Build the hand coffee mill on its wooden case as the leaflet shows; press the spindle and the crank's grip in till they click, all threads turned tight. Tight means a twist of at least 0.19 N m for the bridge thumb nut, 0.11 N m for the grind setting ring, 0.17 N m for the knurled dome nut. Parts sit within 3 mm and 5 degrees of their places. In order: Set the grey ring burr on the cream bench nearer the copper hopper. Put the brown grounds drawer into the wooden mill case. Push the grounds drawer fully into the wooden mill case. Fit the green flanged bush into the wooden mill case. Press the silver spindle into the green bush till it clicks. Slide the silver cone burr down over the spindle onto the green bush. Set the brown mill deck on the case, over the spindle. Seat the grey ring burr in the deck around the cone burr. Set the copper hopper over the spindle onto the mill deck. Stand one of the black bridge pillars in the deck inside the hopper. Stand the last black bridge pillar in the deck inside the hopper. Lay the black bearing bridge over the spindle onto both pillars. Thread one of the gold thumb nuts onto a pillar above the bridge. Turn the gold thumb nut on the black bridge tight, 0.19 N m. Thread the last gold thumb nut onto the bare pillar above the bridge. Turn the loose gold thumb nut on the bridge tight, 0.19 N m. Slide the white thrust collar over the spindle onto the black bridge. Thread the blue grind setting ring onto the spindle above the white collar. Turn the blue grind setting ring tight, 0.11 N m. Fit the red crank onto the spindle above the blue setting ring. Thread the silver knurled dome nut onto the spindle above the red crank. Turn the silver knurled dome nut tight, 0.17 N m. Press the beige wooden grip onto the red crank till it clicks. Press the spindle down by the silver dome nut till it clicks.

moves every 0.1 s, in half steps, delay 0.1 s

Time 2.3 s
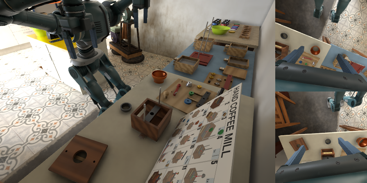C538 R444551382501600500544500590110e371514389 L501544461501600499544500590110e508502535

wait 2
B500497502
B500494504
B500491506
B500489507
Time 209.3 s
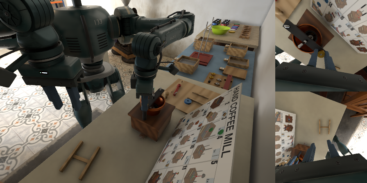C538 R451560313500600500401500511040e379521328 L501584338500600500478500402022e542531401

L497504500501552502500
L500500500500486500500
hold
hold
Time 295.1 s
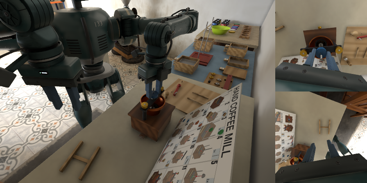C538 R451560313500600500401500511040e379522329 L510580350501600499592500540035e550532413

L500508500501620502500e500512497
L500508500501620502500e500512497
L500508500501620502500e500512497
L500508500501622502500e500510497
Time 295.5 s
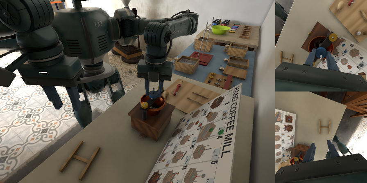C538 R451560313500600500401500511040e379522329 L510580350501600499591499458035e550534413

L500508500501622502500e500506500
L500508500503620500500
L500508500503620500500
L500508500503620500500
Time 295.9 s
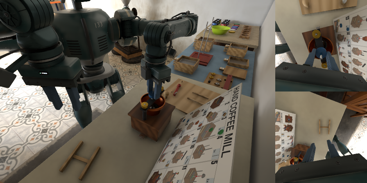C538 R451560313500600500401500511040e380522329 L510580350501600499527499404035e550535413

L500508500501620502500e500510497
L500508500503620500500e500506497
L500508500503620500500e500502500
L500508500503620500500
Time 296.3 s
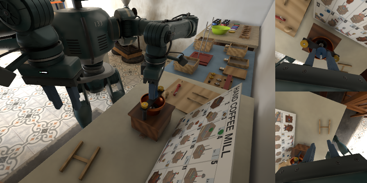C538 R451560313500600500401500511040e379522329 L510580350501600499437500422035e550536413

L500508500503620500500
L500508500503620500500
L500508500503620500500e499508496
L500508500501622502500e501502502
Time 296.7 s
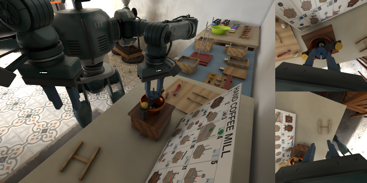C538 R451559313500600500401500510040e380522329 L510581350501600500401500485035e550538412

L500508500501600502500
L500508500500554500500
L500508500500518500500
hold
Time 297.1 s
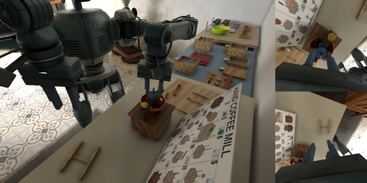C538 R451559313500600500401500511040e380522329 L510581350501600499405501530035e550538412

hold
L500500500
hold
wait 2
L500500500500500500510
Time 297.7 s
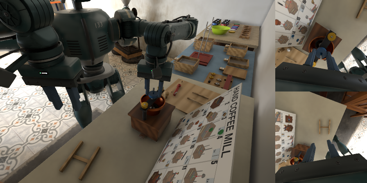C538 R451560313500600500401500511040e380522329 L510581350501600499405501530035e550538412

L500500500500500500508
hold
hold
L500500500500486500500
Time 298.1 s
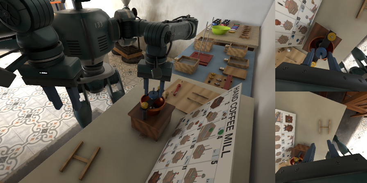C538 R451560313500600500401500510040e380522329 L510581350501600499405501530043e550538412

L500500500500444500500
L500500500500402500500
L500500500500384500500e499494498
L500500500502380499500
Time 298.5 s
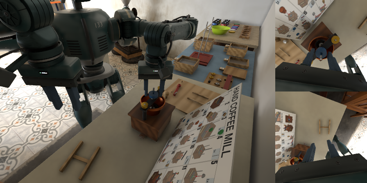C538 R451560313500600500401500510040e380522329 L510581350500600499401500484043e550538412

L500500500502380499500e500488503
L500502500499380498500
L500500500499380498500
L500498500499380498500
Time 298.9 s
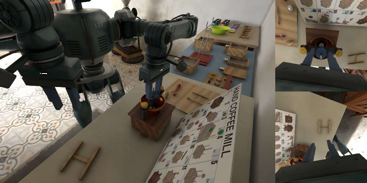C538 R451560313500600500401500511040e380522329 L510581350501600500447500415043e550536413

L500500500500380500500e499492498
L500500500500382500500
L500500500500382500500
L500502500499380498500e498490501
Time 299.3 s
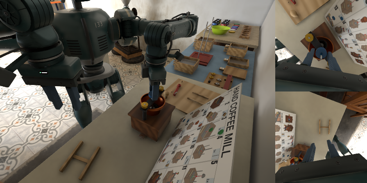C538 R451560313500600500401500510040e379522329 L510581350500600500539500408043e550535413

L500500500499380498500
L498498501500380500500
L500500500500380500500e498488501
L500500500500380500500
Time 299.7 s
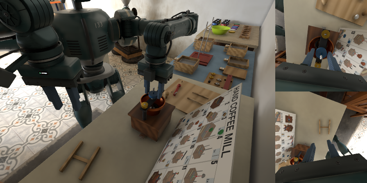C538 R451560313500600500401500511040e380522329 L509581350500600500591499459043e550533413

L499500498500380500500
L500500500500382500500
L500500500500382500500e498488501
L500500500499380498500
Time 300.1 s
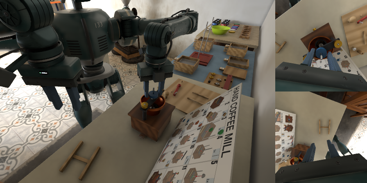C538 R451560313500600500401500510040e380522329 L510581350500600500591500541043e550531413

L500500500499380498500
L500500500500380500500
L500500500500380500500e497484502
L502500499500396500500
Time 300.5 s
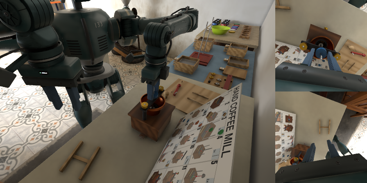C538 R451560313500600500401500510040e380522329 L509581350500600500528500596043e550529414

L500500500500438500500
L500500500500478500500
hold
L500500500500500500500
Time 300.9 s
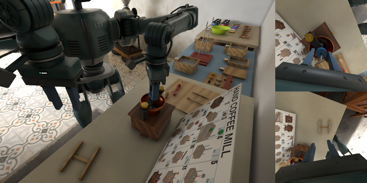C538 R451560313500600500401500511040e380522329 L510581350500600500490500600043e549528414

hold
L500500500500500500494
hold
hold
hold
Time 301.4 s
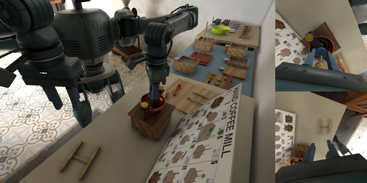C538 R451560313500600500401500510040e380522329 L510581350500600500490500600035e549528414

L500500500500500500496
hold
L500500500500500500490
L500500500500500500490
L500502500500514500490
L500504500500554500500
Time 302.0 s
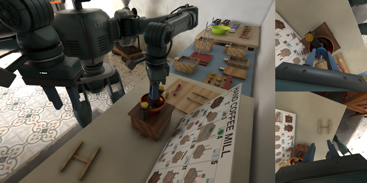C538 R451560313500600500401500510040e380522329 L510581350501600500498500600034e549528414

L500508500500592500500
L500508500501610502500
L500508500501614502500e502510499
L500508500501614502500e500508497
